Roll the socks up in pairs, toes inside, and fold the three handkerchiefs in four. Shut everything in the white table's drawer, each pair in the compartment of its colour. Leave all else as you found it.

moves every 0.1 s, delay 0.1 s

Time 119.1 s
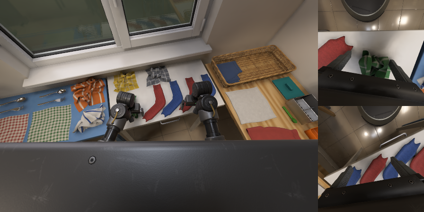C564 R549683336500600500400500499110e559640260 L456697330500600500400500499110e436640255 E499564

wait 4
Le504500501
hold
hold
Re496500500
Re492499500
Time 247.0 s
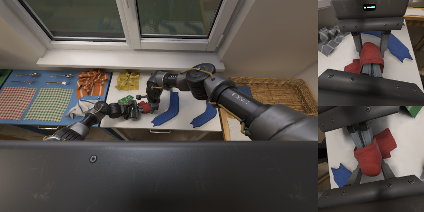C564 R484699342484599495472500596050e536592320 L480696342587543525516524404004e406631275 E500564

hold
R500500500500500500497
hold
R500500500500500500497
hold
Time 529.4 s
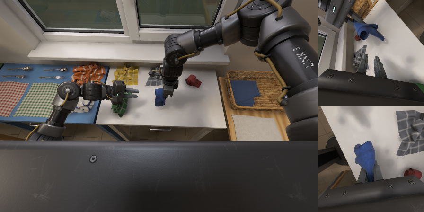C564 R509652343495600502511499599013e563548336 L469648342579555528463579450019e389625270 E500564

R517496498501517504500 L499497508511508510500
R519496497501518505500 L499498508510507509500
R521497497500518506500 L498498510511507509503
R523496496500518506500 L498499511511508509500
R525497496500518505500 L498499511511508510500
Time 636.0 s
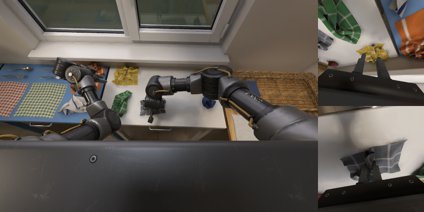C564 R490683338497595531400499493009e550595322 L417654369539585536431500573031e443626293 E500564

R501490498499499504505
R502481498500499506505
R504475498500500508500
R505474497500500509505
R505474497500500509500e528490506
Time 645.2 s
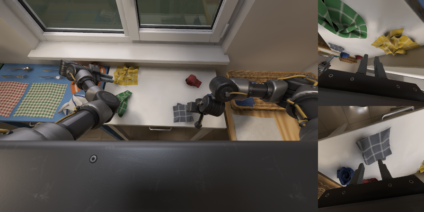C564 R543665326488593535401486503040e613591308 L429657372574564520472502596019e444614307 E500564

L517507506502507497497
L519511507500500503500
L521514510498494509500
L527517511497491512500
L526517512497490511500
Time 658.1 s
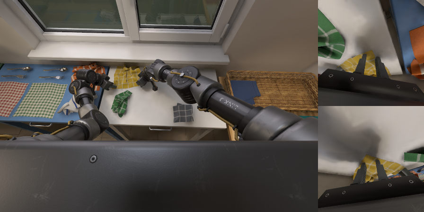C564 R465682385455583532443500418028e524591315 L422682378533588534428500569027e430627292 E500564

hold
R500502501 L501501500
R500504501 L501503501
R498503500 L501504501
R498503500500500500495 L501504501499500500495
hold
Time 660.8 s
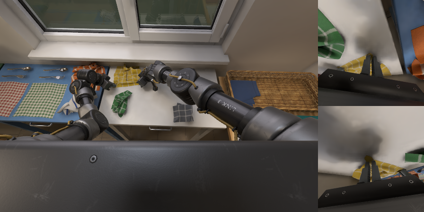C564 R465682386454583532443500418006e523592315 L422682379533588535428500569007e429627292 E500564

R501502500500500499497 L500503500499500500497
hold
hold
L500503500500500500505
L500503500500500500505
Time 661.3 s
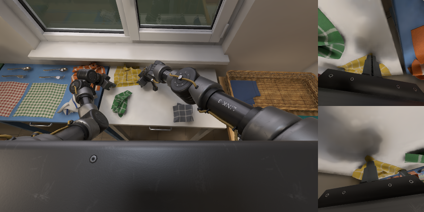C564 R465682386454583533443501418000e524592315 L422682379533588534428500569002e429627293 E500564

hold
hold
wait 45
R506505498498501499500e506499502 L504500500
R511504496e517496510 L510498500
R517504495497501498500e527494515 L516495501
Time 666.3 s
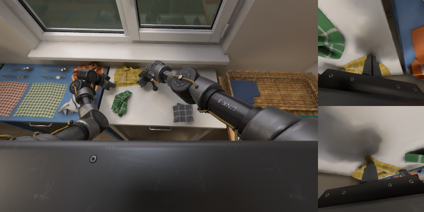C564 R465682386454583532443501418000e525591316 L423682379533588534428500569002e430627292 E500564

R521504494497500498500e530495515 L520494502500501500500
R524504495497500497500 L522494503
R525504496497501497500 L521495503500501500500
R524504497498502497500 L521497502501501499500
R524504497498501497500 L520497502501502499500
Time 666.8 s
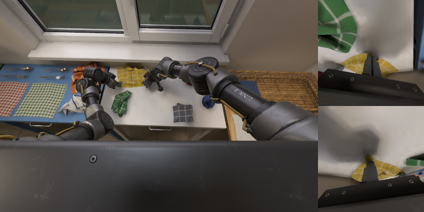C564 R475682383457585530442499419000e539588324 L433680380533588534429500570002e436627291 E500564

R524504498497501497500 L521498503501502499500
R524503498497501497500 L520498504
R520503498498501497500 L515499503
R514503499 L510500502500501499500
L505500501
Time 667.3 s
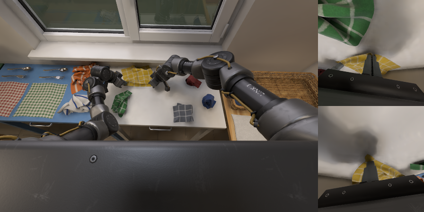C564 R486682382461588528440499420000e549585327 L443678381535587534430500571002e440628291 E500564

R503503500
hold
hold
R502502500
R502501500499501498506
R501499500
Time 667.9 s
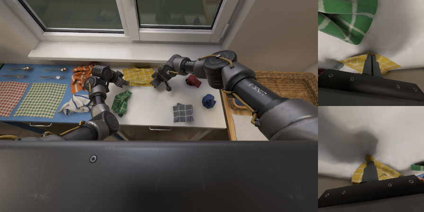C564 R488682382462588528440499420000e551585327 L444678381536587534431500572002e441627291 E500564

R500497500499501498518
R500496500
R500495500500502499517
R501497499499503499500
R501498499499503499500
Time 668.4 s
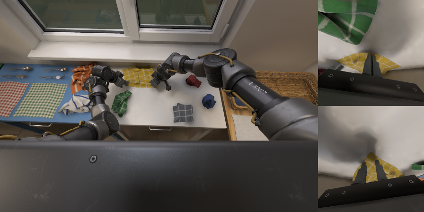C564 R488681382465590528438500422032e550584328 L444678381536587534431501572002e441627291 E500564

hold
hold
hold
hold
R499502499500501499500
R499504499500502499500
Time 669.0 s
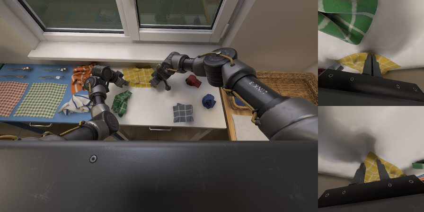C564 R488681382467590528436500423033e550583328 L444678381536587534431501572002e441627291 E500564

R499504499499502499500
R500503500
R500502500500501500500
hold
hold
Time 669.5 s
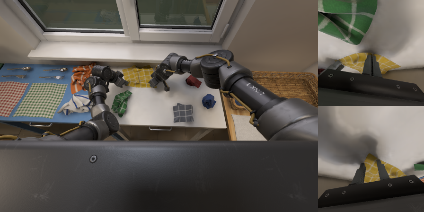C564 R488682382469591528434500425033e548584327 L444678381536587534431501572002e441627291 E500564

R500500500
hold
R500501500
R500501500
R500502500500500500495
R499503501
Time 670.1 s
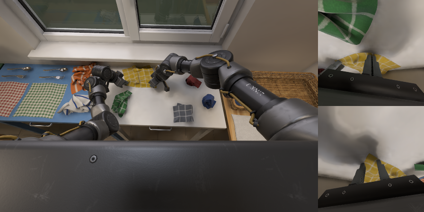C564 R488683382469591528434500425033e548585327 L444678381536587534431501572002e441627291 E500564

R499504501
R499504500500500500497
hold
hold
R500503499499500500495
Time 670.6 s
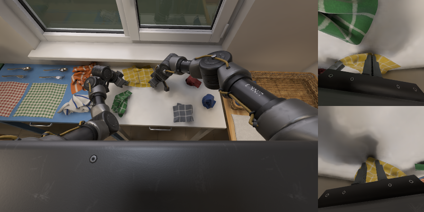C564 R487683383468590529434501425026e547585327 L444678381536587534431500572002e441627291 E500564

hold
R500504500499500499497
hold
R500504499500500500495
hold
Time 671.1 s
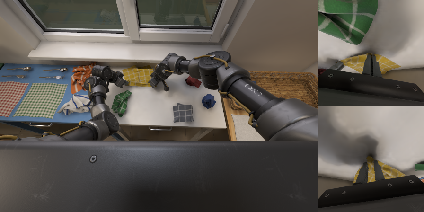C564 R487683383469591528433500425018e546585327 L444678381536587534431500572002e440627291 E500564

R501504500500500500496
hold
R501504499499500500497
hold
R501504499499500499497
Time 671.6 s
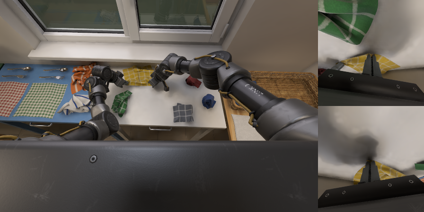C564 R487683383468590528433500425003e546585327 L444678381536587534431501572002e441627291 E500564

hold
R501505499
hold
hold
R501505499500500500505
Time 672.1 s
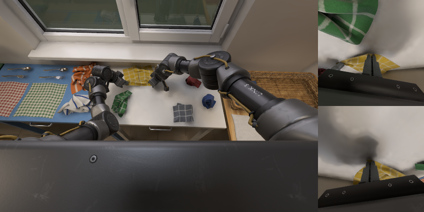C564 R487683383469591528433501425002e546585327 L444678381536587534431500572002e441627291 E500564

Le487501500
Le477501501
L499501501500500500500e474500502
Le474498502
Le474497503
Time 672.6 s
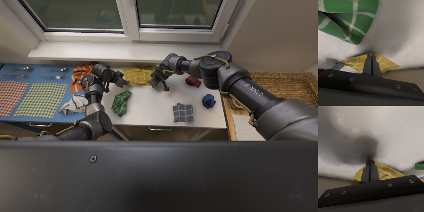C564 R487682383469590529433501425002e547585327 L445678381535587535430500572002e433627292 E500564

Le467495503
Le468494503
Le472493504
Le466491505
Le469490505
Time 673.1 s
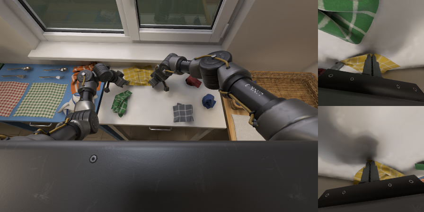C564 R487682383468590529433501425002e547585327 L444678382535587535430500572002e421625293 E500564

Le474490505
Le474488505
Le476487506
Le477486506
Le478485507
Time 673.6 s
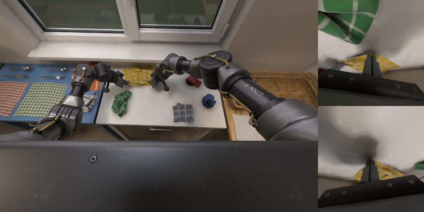C564 R487682383468590529433501425002e547585327 L445678381536587535430500572002e406620296 E500564

Le479484507
Le480483508
L499500500500500500500e481482508
Le483482509
L500500501e485481510
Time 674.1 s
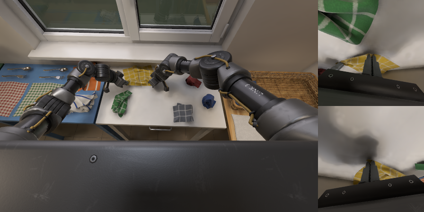C564 R487683383468590529433501425002e547585327 L444678381536587535430500572002e396611301 E500564

R501504499 Le486481510
R501497497500500501500 L500496500500502500500
R501488495501500502500 L501490499500503500500
R502475493502501503500 L502482497500505500500e492490503
R503466488503501505500 L505475494501506500500e491487504
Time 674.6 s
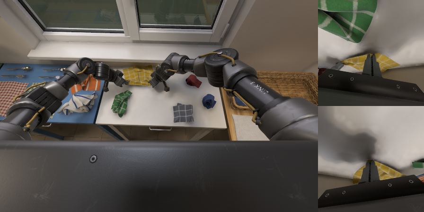C564 R487680381467590530433500426002e551583328 L445676381536587534432500573002e390604304 E500564

R505462486504499506500 L507471492502506499500
R506463485504497505500 L508470490502505497500
R508465485504496505500e536480505 L510468488503505496500
R511466485503496505500 L511467485503505495500
R513468484503496505500 L512467482503505495500
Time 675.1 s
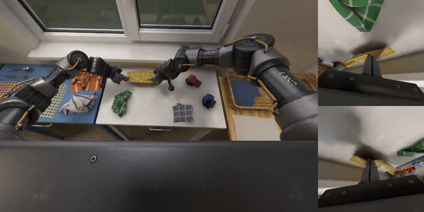C564 R491660373458584535436500424002e571573332 L449660376543584534440499580002e384599303 E500564

R513469483503495504500 L513468480503505495500
R513470481503495504500 L513469479503505496500
R513471478503496504500e531484495 L513471477503504496500e485491494
R512472476503496504500e529483495 L511472475502504496500
R511473475502495504500 L511473474502505495500
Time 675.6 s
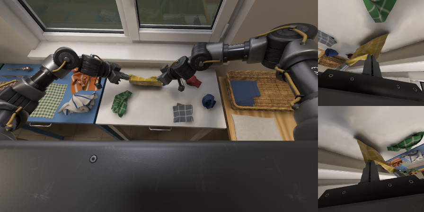C564 R497644363449578537441500419002e589565330 L455643365552578535446499584002e376596299 E500564

R511475473502495504500 L511474473502505496500
R511476472502496503500 L511476471501504496500
R510477470502496503500 L511477470501504496500
R510479470502496503500 L510480469501504497500
R508484474501497503500 L508484474501504497500
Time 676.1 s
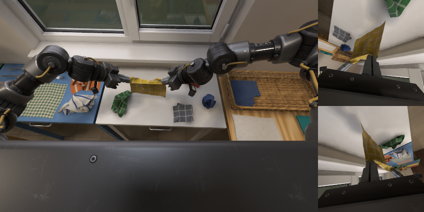C564 R503630348441573536448500415002e603559326 L461629349560573533452500588002e370593295 E500564

R505489481501497502500 L506489481501503498500
R502494490 L503494490
R501498497e501495500 L501498497
hold
hold
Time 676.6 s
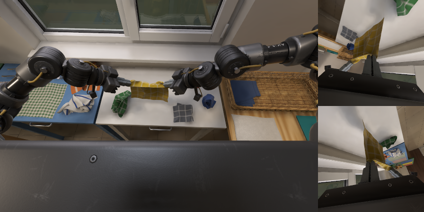C564 R505626341439571535451500413002e609557323 L463625342563571532455499589002e367592293 E500564

hold
hold
hold
hold
hold
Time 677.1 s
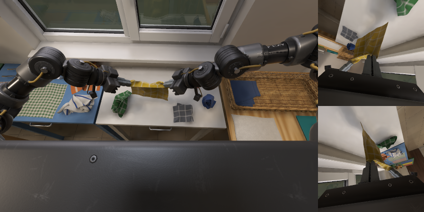C564 R505626341439571535451500413002e609557324 L463626343563571532455500589002e368592293 E500564

hold
hold
hold
hold
hold
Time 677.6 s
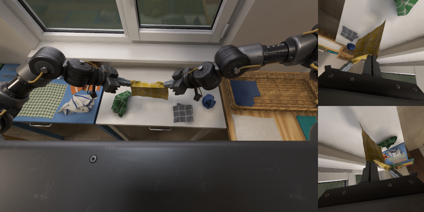C564 R505626341439571535451500413002e609557324 L463626343563571532455500589002e368592293 E500564

hold
hold
hold
hold
hold
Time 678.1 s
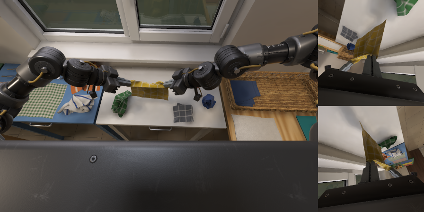C564 R505626341439571535451500413002e609557323 L463626343563571532455500589002e368592293 E500564

hold
hold
hold
hold
hold
hold
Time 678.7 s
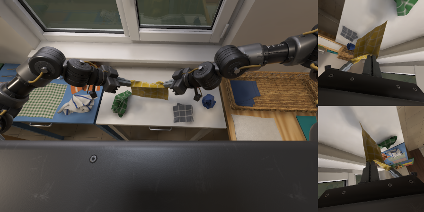C564 R505626341439571535451500413002e609557323 L463626343563571532455500589002e368592293 E500564

hold
hold
R500502492 L499502492500501500500
R499504484500499500500 L499505484
R499508476500499499500 L499509476500502500500
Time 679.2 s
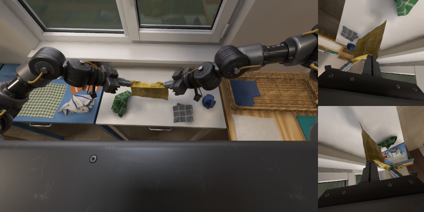C564 R505627340439571535451500413002e609558323 L463626341563571531456500590002e367592292 E500564

R499511472499498499500 L498512472
R499514471499498499500 L498515472499502500500
R499516472499498499500 L499517473499503501500
R499519474499499498500e495520499 L499520475499502502500
R499522477499500498500e493520499 L500522477499500502500
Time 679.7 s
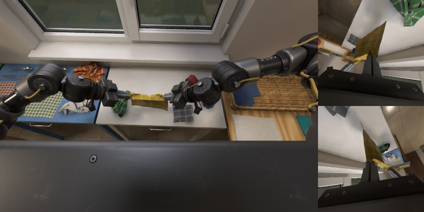C564 R505633327439572532453500412002e608566323 L463633328563572529459500591002e364596284 E500564

R499524488499501497500e492519499 L500524487499499503500
R500524500498502497500e494516498 L500524500499498503500
R501521515498503497500e494507501 L500521514498497503500
R502517524498504497500e494501503 L501517525498496503500
R502515529499504497500e493498504 L501515529499496503500
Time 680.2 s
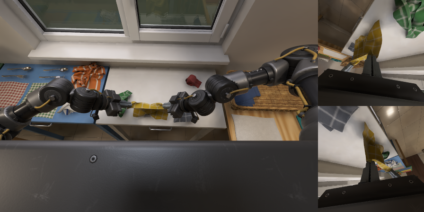C564 R505644322443576531451500413002e605574322 L463644323560575528457500590002e366602280 E500564

R501516528499504498500e492499504 L500516528499496503500
R501518526498504497500 L500518526498496503500
R501519525498504497500 L501519525498496503500
R501520525498503497500 L501520524499496504500
R501521524498503497500 L501520525499496504500
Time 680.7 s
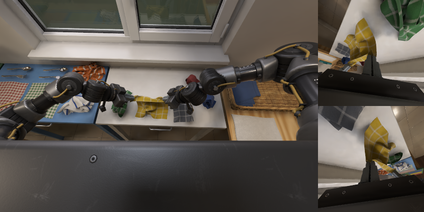C564 R505654338450580533444500417002e600574324 L463654339553579530450501587002e373605286 E500564

R501520525498504497500 L501519525498496503500
R501519525498505497500 L501519525498496503500
R501519525498504497500e485504504 L500519525499496503500
R501518524499504497500e485504504 L501518525499496503500
R501514520499503498500e488505502 L501514520499496502500
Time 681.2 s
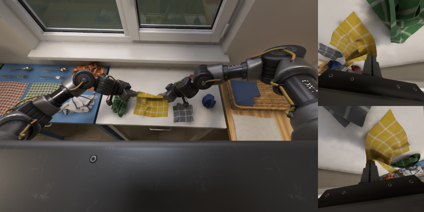C564 R505665351456584533439499421002e593578326 L463665352546583531445500583002e382609293 E500564

R501509513499502499500e492503501 L500509513499497501500
R501504506 L500504507
hold
R500500500
hold
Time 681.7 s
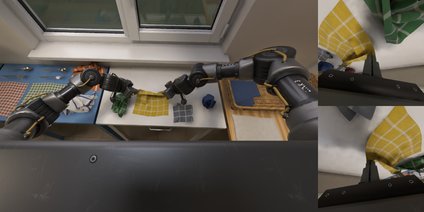C564 R506670357459585533436499423002e589579326 L464670359544584531441501581002e387610296 E500564

hold
R500500494500501499500 L500500495500499501500
R500500488500502499500 L499500489499498502500
R500500482499502498500 L499500483499498502500
R500500479499503498500 L499501479499498502500
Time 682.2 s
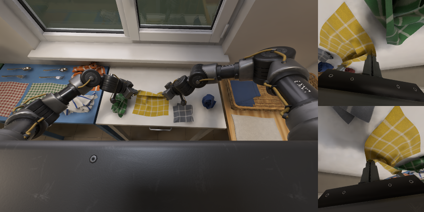C564 R506670355460585534435500424002e589580326 L464670357542585531440500580002e386610295 E500564

R499501478498503498500 L499502478498498503500
R499503478498503498500e495502501 L499503478498497503500
R499505479498503498500 L500505479498497502500
R500507479498503498500 L500508479498497502500
R499509479498503498500 L499509480498497502500
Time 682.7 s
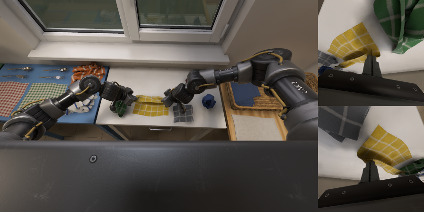C564 R505671345464587533432500427002e588582326 L463671347537587531437499578002e384612290 E500564

R499510480498503497500 L499510480498497502500
R499510480498502497500 L500510480498497503500
R499510481497502497500e491508499 L500511480497498503500
R500514484497502498500e491508498 L500514484497498502500
R500516490498502498500e493510497 L499516491498498502500
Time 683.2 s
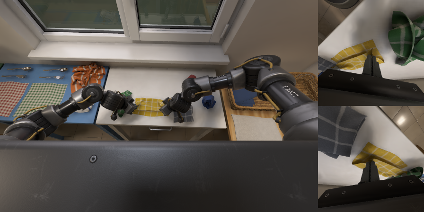C564 R505676333471590531428500431002e584587325 L463676335531590529433500574002e385615286 E500564

R501514497e496508497 L499514497
R501510502e499505498 L500510502
R501505503e500502499
L500501501
R500500500
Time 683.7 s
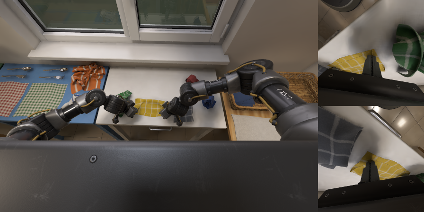C564 R505682331473591530427500432002e582590323 L463682333529591528431500573002e386617284 E500564

hold
hold
R500501500500500500490 L500501500500500500490
R500502499500500500510 L500502499500500500510
R500501499500500500509 L500502499500500500509
L500501499
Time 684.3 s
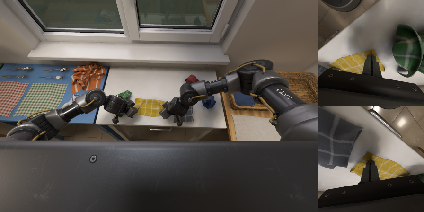C564 R505682331473591530427501432002e582590323 L463682333529591528431500573002e386617284 E500564

hold
R500501500
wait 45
R500501500500500500506 L500501500500500500506
hold
hold
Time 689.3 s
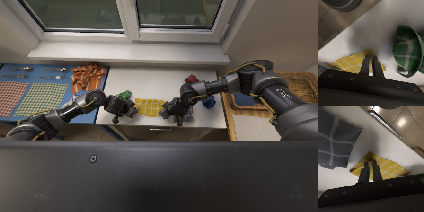C564 R505682331473591530427500432013e582591323 L463682333529591528431500573011e386617284 E500564

hold
R500501500500500500507 L500501500500500500507
hold
R500501500500500500506 L500501499500500500506
hold
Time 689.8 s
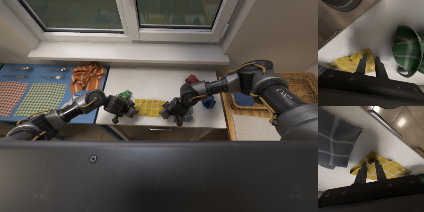C564 R505682331472591530427500432024e582591323 L462682333529591528431500573024e385617283 E500564

hold
hold
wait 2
R500496500 L501495500
R500489500499500500497 L500489500499500500497
R501483501 L499483501
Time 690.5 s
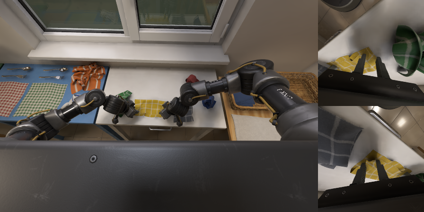C564 R505682331472591530427500432030e582590323 L462682333529591528431500573030e385617284 E500564

R503480501500500500492 L497481502500500501496
R506481501e506485506 L494481503
R510483502 L490483505
R510488503 L490488505
R508493503 L492492504
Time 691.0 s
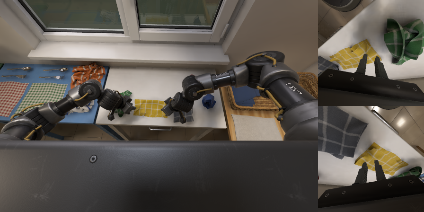C564 R508672332472591530427500432022e585584326 L460672334529592528431499573023e383613288 E500564

R504497501 L496496502
L499499501500500500497
L500500500
hold
hold
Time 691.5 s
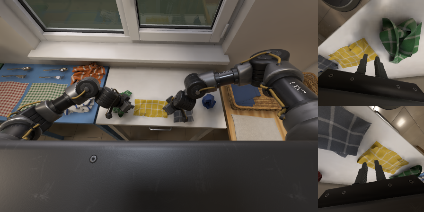C564 R510670332472591530427500432022e587582326 L458670335529592528431499573020e382611289 E500564

hold
hold
R503497500501498501500 L503498500499497500506
R507493500502496502500 L507496501498493500514e508497511
R512490500503495503500 L511494503498488501500e513494520
R515488500503494504503 L513494504498486502520e517492525
